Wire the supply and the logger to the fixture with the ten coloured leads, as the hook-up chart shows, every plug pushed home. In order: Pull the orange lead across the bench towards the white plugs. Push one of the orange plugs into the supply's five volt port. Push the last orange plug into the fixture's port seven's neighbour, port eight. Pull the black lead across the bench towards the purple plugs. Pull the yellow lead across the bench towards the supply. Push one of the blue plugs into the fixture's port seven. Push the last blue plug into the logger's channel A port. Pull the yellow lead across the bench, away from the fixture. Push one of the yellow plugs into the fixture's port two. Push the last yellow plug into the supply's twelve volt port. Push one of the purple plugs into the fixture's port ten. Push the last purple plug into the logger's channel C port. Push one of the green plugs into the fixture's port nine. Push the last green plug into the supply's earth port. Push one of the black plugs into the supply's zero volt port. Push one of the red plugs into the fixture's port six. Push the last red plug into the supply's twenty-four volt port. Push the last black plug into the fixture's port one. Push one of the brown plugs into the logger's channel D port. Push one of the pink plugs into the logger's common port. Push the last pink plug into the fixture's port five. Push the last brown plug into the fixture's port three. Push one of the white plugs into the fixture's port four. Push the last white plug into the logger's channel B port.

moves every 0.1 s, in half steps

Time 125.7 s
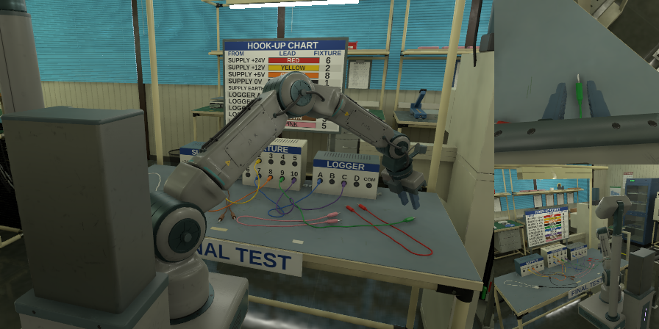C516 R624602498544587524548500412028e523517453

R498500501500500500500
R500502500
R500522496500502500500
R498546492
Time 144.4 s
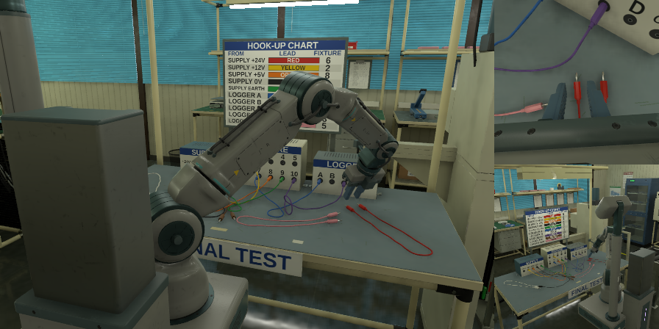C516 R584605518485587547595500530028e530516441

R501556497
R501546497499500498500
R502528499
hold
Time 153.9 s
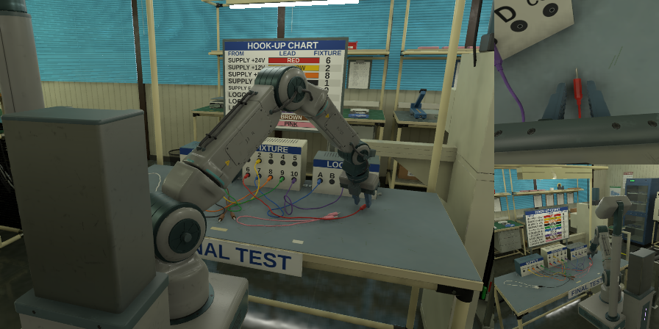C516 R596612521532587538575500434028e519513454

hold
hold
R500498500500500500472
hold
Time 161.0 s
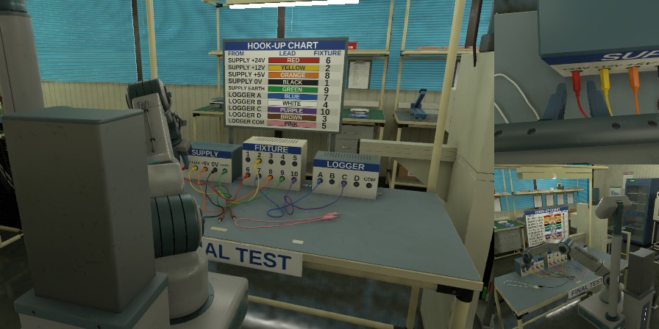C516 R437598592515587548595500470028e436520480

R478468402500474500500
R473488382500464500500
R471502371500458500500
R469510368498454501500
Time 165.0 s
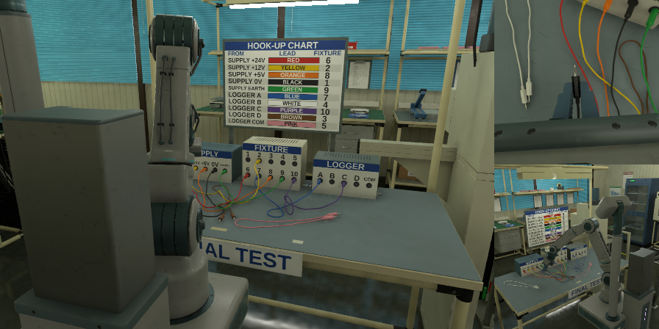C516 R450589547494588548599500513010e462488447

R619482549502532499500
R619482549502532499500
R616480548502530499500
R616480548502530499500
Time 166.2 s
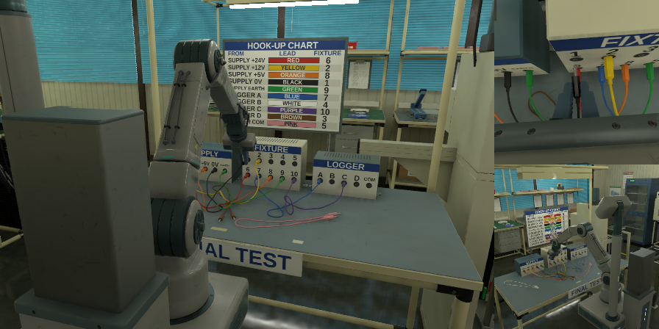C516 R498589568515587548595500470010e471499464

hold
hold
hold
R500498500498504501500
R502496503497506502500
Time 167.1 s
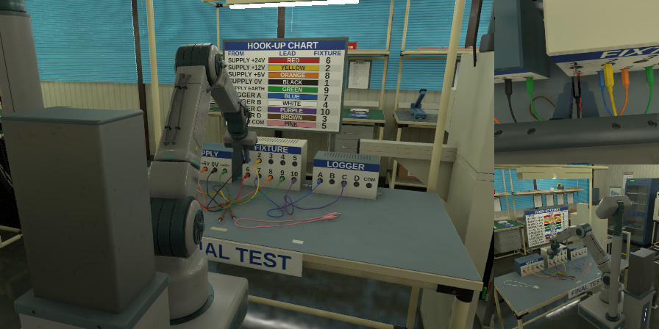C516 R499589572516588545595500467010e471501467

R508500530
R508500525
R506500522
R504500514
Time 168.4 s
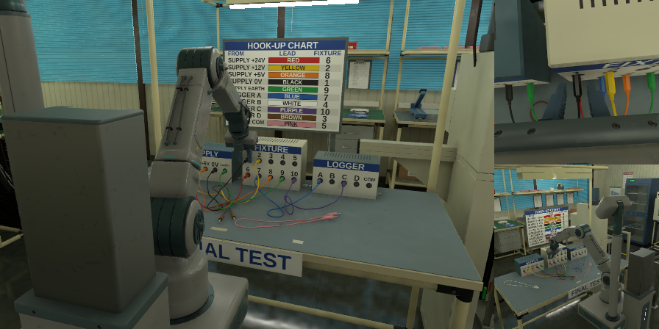C516 R500589574516588545595500467028e472503469

R501500497
R498488489
R493468476
R487458457502512499500
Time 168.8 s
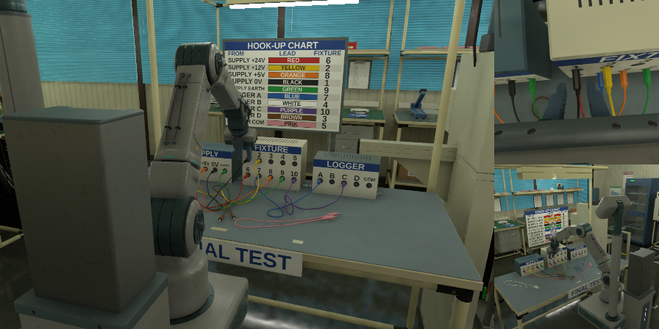C516 R499585571516588545594500467028e471500466

R485466439500536500500
R483484431500556500500
R489502433499566498500
R493514437499572498500
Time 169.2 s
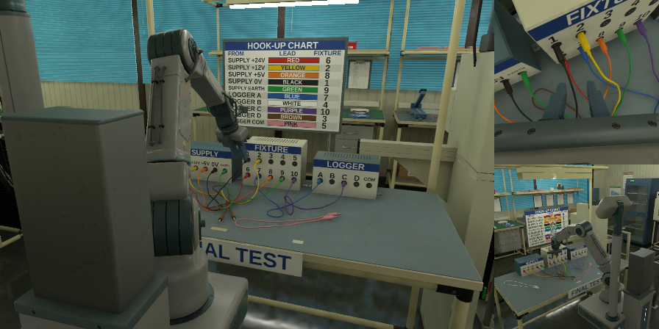C516 R496582557532587536575500433028e458494459

R494516439500574500500
R493516440500574500500
R492518438499574498500
R492518438499574498500
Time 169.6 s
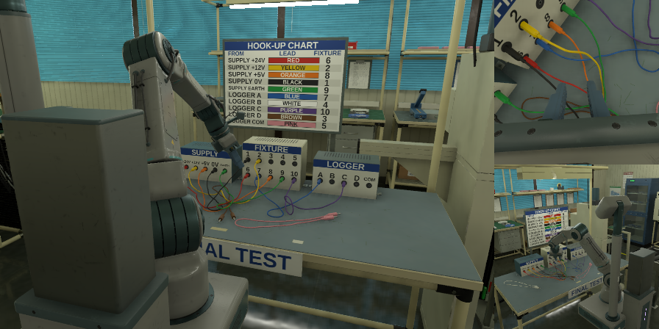C516 R494586544546587515531500405028e445497459

R493518437499572498500
R494516439500572500500
R493518440500574500500
R493516440500574500500
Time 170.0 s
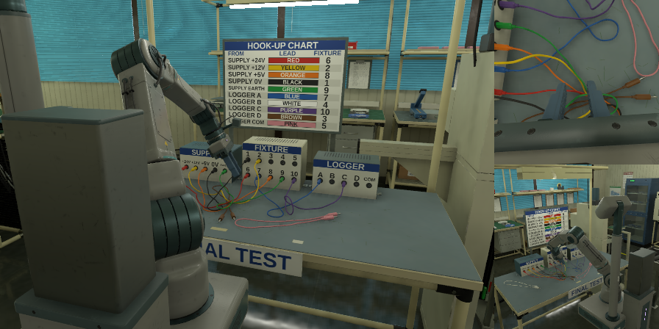C516 R493589531548587490479500402028e437501462

R493518437497572499500
R494518439497572499500
R493518440500572500500
R493516440500572500500e493518516
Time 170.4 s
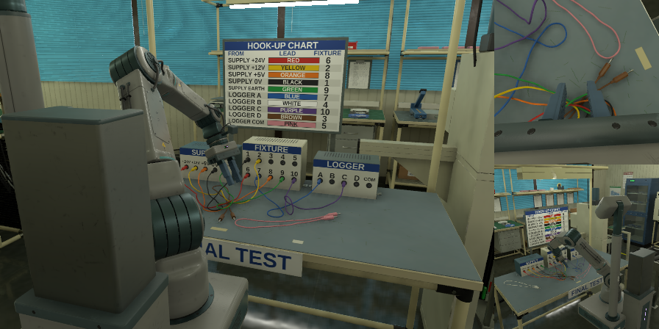C516 R491593519537587467434500425028e435505466

R493516437500572500500
R493518437498572501500
R494516439498574501500
R495524447500564500500
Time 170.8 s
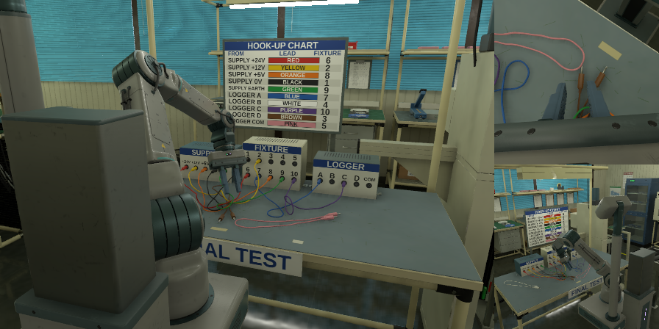C516 R490596506516587453405500468028e435507468

R497538463500544500500
R497538479500524500500
R499522491
R501506497500502500500
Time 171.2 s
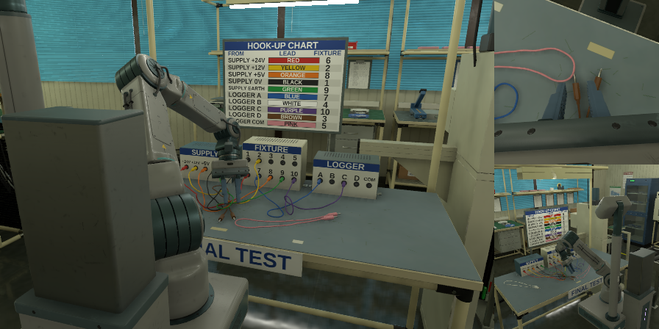C516 R489602502508587451401500484028e436509471

R500500500
hold
hold
R485508495500520500500
R470518492498540501500
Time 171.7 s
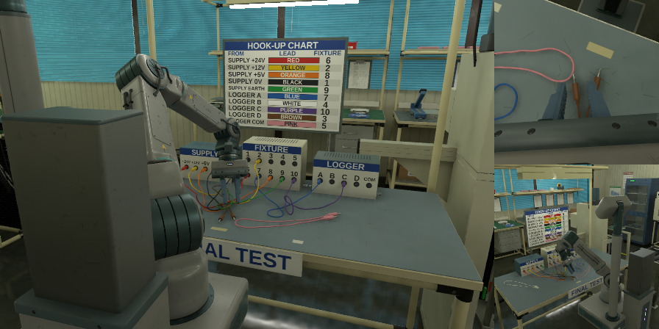C516 R488603502506587451401500488028e436509471

R463530489498552501500
R463536489500550500500
R474540492500534500500
R489538497500514500472
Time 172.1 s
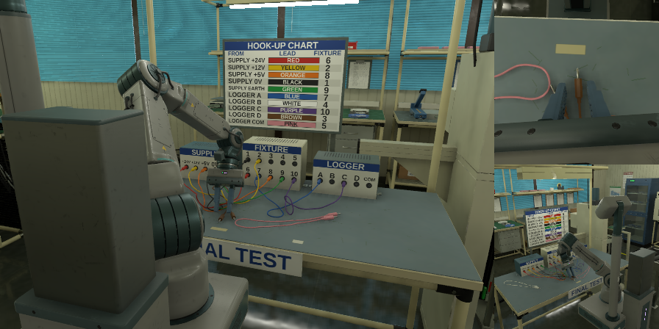C516 R481610500490586451402500520028e436513474

R498526501
hold
hold
hold
hold
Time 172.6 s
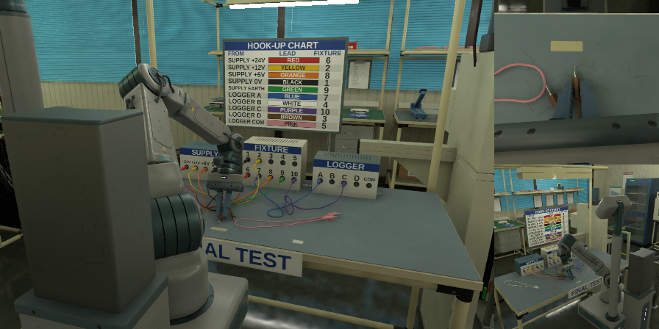C516 R481612500489586451402500521010e436515476

R500474500
R503442501500498500500
R515412503500488500500
R531406510500476500500
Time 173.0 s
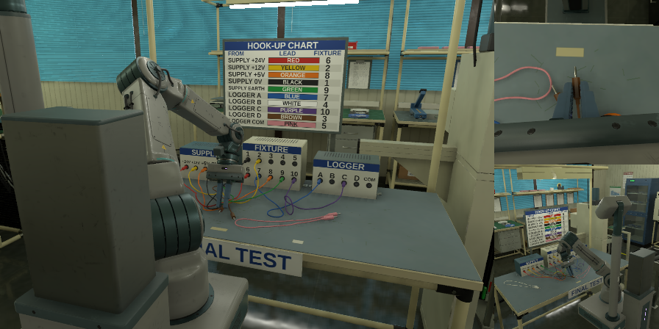C516 R482602500491586451402500518010e436510471

R558434520500454500500
R582468526500436500500
R594494531498428501500
R596500530500426500500
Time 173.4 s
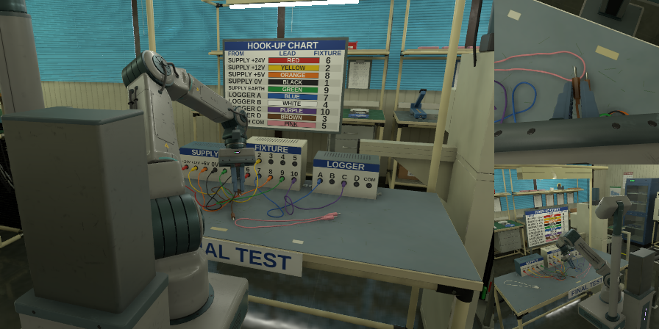C516 R497593505510586451402499479010e441507471

R596502530501424497500
R594500531501424497500
R594500531500424500500
R596500530500424500500
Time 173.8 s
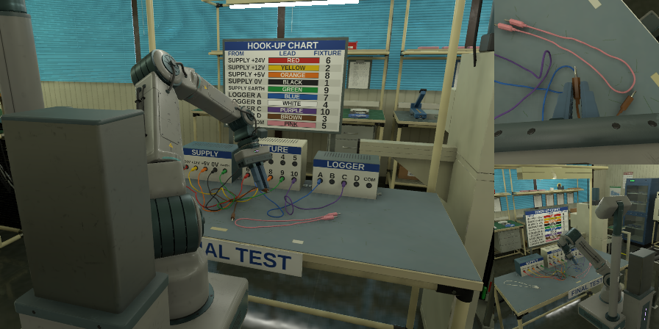C516 R516594511534586462427499432010e446506471

R596500530502426499500
R594502531502426499500
R596500530502426499500
R596500530502424499500
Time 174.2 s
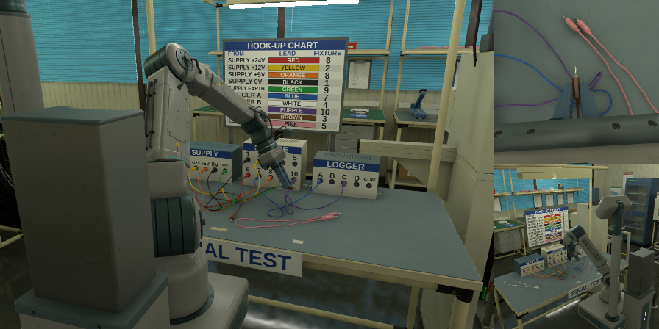C516 R536594517548586485471499404010e455502468

R596500530501424502500
R594502531501426502500
R594502531503428501500
R592500530503428501500
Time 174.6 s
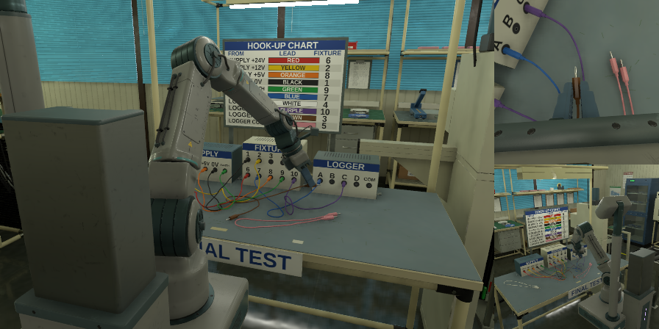C516 R555594523549587511524499403010e473499463

R593498529502426499500e620500460
R595498528502426499500e625512460
R596500530501426502500e630526461
R598502529501426502500e639544456
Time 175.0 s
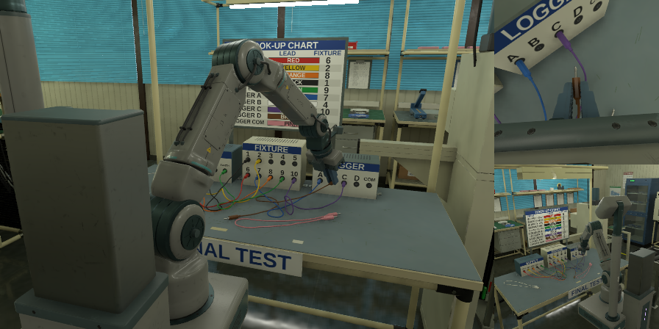C516 R574594529537587533569499428010e498501456

R596508530503426501500e642564457
R592514530503430501500e635582465
R565528525503452501500e598576485
R535542517503476501500e556556500
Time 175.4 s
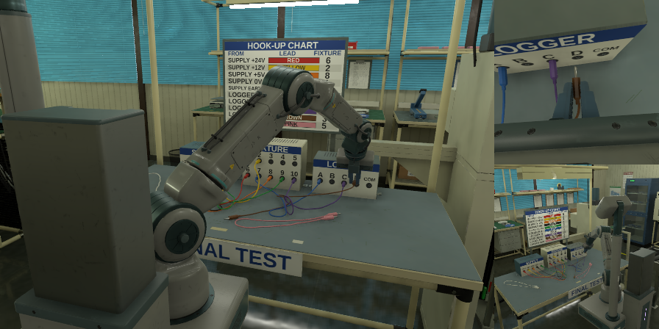C516 R592597535517587546594499466010e524515450

R506534510503492501500
R500514504
hold
hold
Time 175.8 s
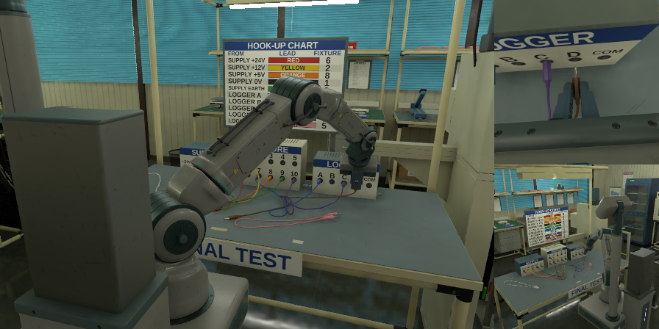C516 R593602536515586548595500470010e527519450

R502502503
R507502508500498500500
R508500514
R508500521
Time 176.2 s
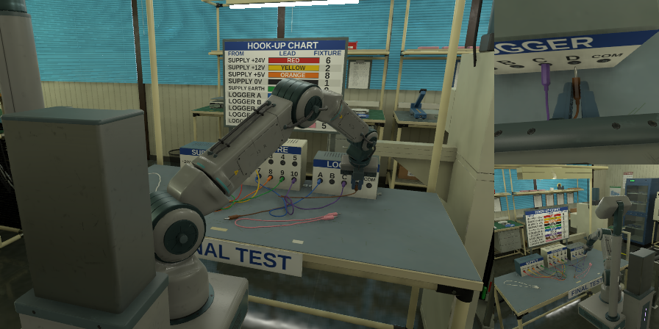C516 R594602538515586548595500470010e527521451

R505500525
R508500525
R509498527
R508498530
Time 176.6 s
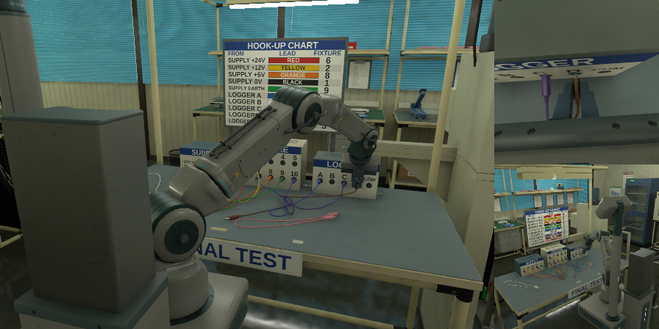C516 R596602541514587547596501470010e528525455

R509500527
R508500521
R502500511
R498500501
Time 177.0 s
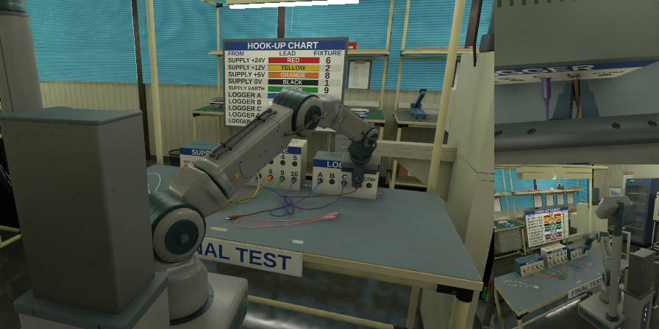C516 R596602542514588546596500470010e528526456

R497500499
hold
R500500500
hold
hold
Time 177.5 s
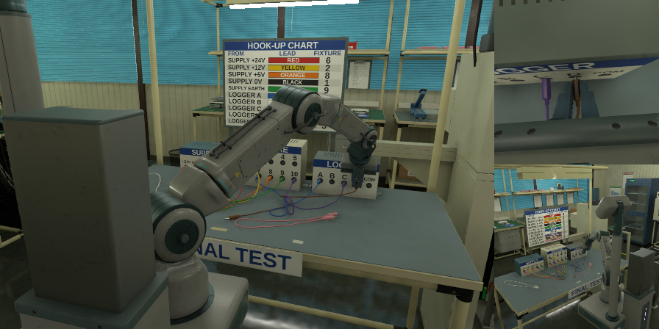C516 R596602542515587548595500470010e528525455

R501500509500500500500
R504502519
R507502528
R510502533
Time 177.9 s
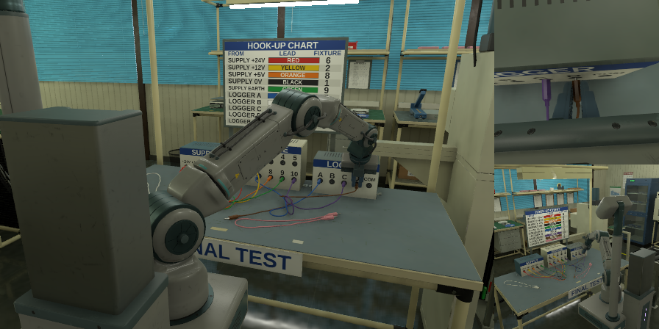C516 R596602543514588546595500470010e528527457

R511502531
hold
R506502522
R507502519
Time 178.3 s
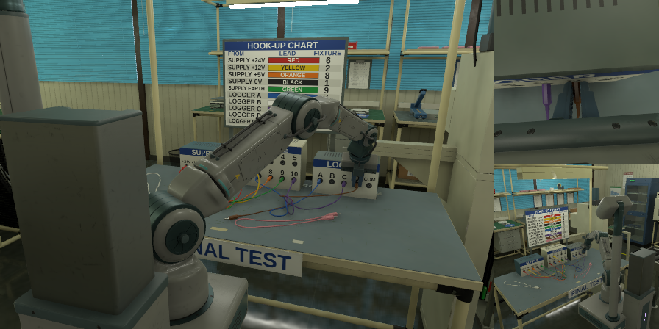C516 R596602544514588546595501470010e528528458

R502500508
R498500497
R497500495
R499500494
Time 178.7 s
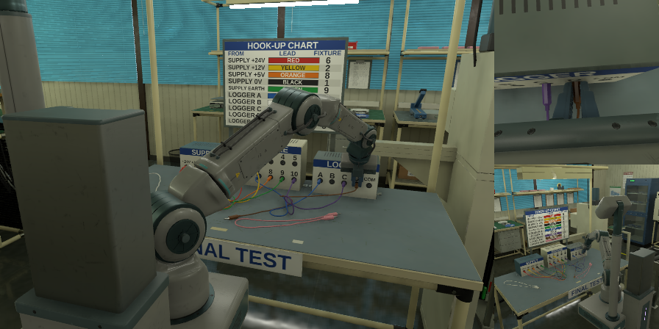C516 R596602544516586548595499470010e528526456

R498502497
hold
R496502498498498501518
R498502497
hold
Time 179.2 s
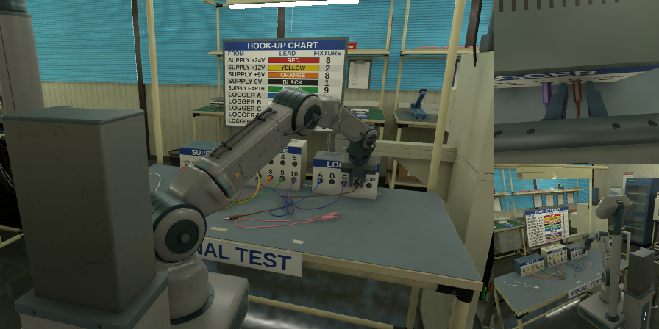C516 R596602544515587547595500470028e528526456

R501498497500500500500
R499496498
R495480487
R488464472500502500500
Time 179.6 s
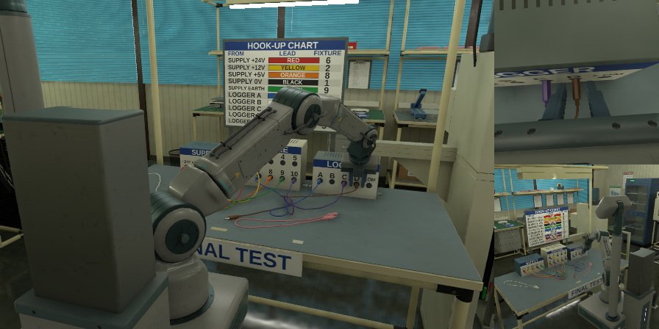C516 R596601542515587547595500470028e527524455

R473456449500516500500
R456464433500534500500
R441482423500550500500
R435500420500560500500
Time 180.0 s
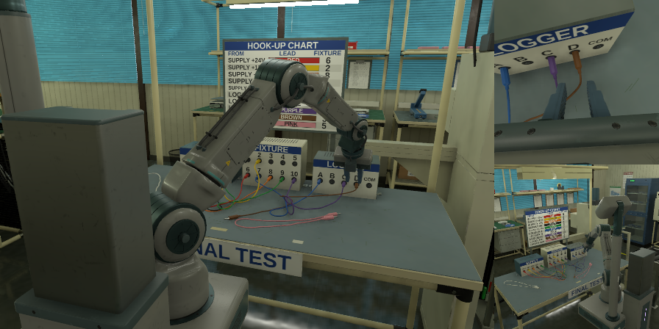C516 R588594530525586544587500451028e516507449

R432512419498566501500
R430512420498568501500
R431512422498568501500
R436516426498564501500
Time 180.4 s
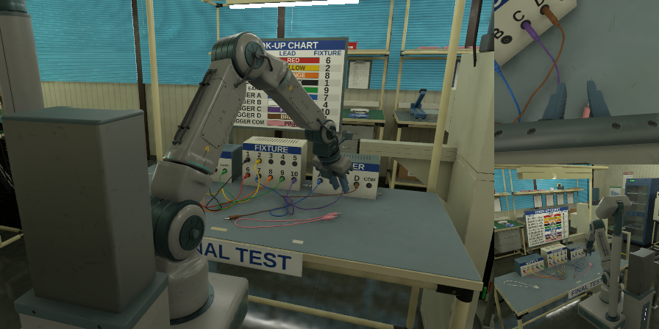C516 R574596513542587528555500416028e492496452

R454526446500546500500
R475536468499526498500
R492528486497512499500
hold
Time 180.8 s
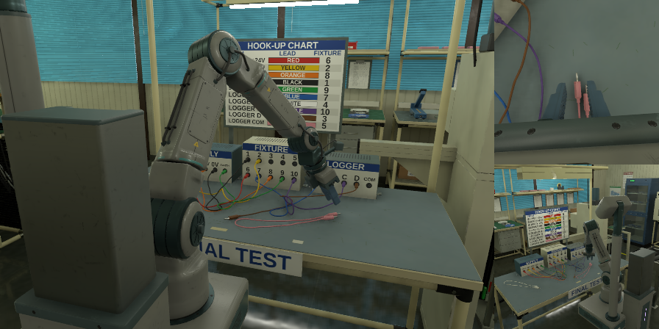C516 R567602505547586517534500406028e481496458

hold
hold
hold
hold
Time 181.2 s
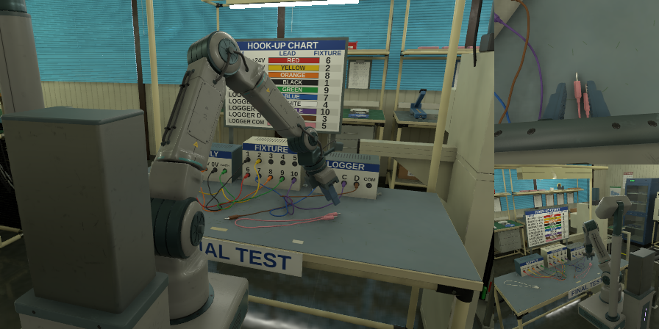C516 R567602505547587517534500406028e481496459

R516516507501500502496
R530532512501500502494
R534546510
R522546506
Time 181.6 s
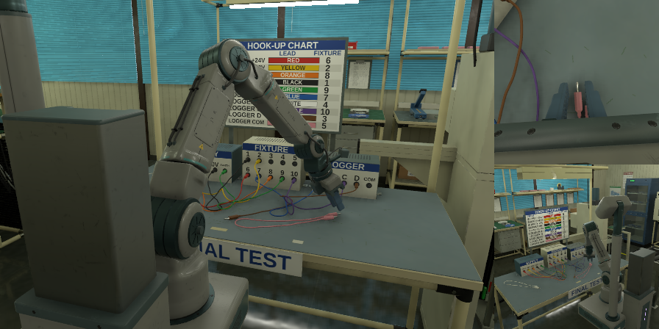C516 R572609507547587517534500406022e487500462

R502538499
R485528495
R471514489
R468504489
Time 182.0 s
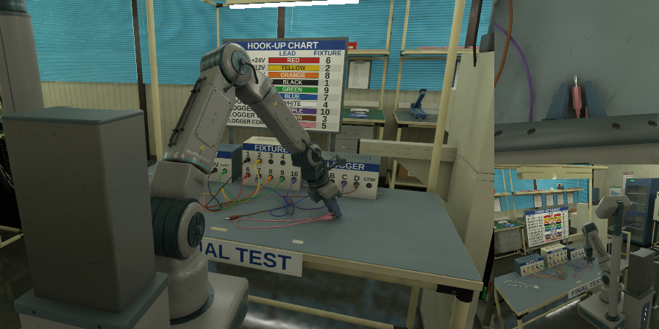C516 R569613506547587517534500406022e487502464

R474502492
hold
R497502499499502503478
R500502500
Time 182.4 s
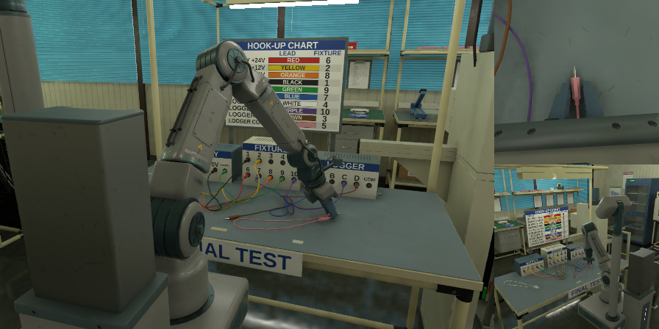C516 R567613505547587516533500406010e485501463

R499502503500500500500
R501502502
hold
hold
R501470502
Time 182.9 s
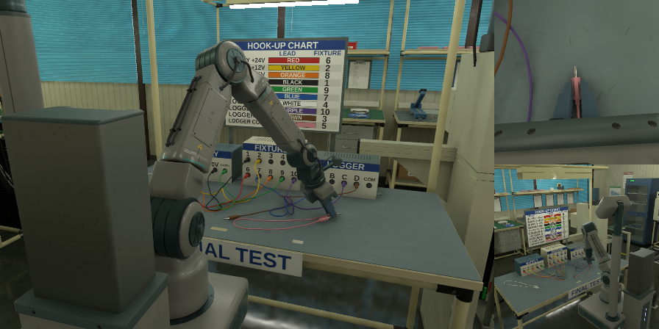C516 R567613505547587517534500406010e485501464

R504438502500498500500
R516408512500490500500
R535406524500476500500
R563436544500456500500e565494460
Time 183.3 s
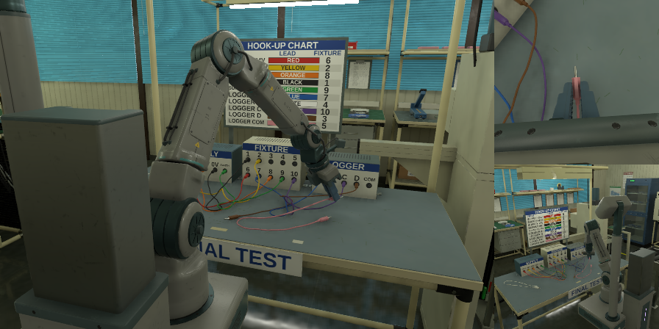C516 R570598508545587520541500409010e485495455

R586474561500438500500e603524477
R602502575500426500500e632550484
R605506578502424499500
R602508575503426501500
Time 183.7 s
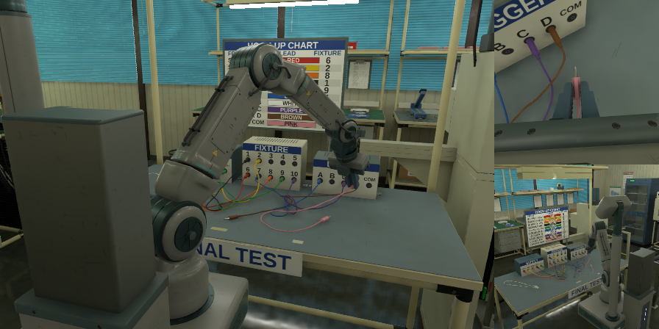C516 R589595522531587538579499438010e508504452

R594514570503430501500
R570532552504450500500
R539548531503476498500
R512540516502492499500
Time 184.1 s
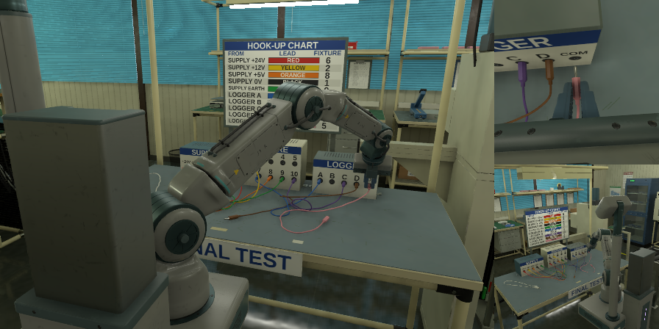C516 R603600532515587548595500469010e529523452

hold
hold
hold
hold
hold
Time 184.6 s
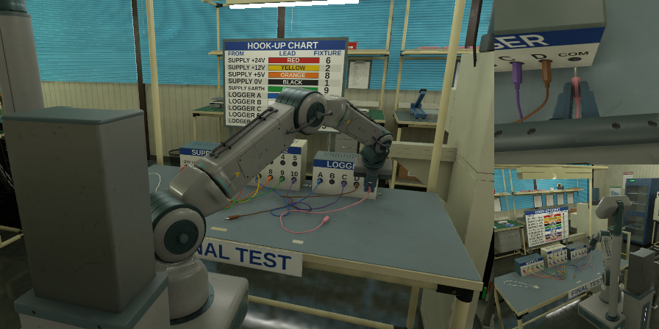C516 R604603533515587548595500470010e530525453

R503500505
R506500510
R507502517
R508500521
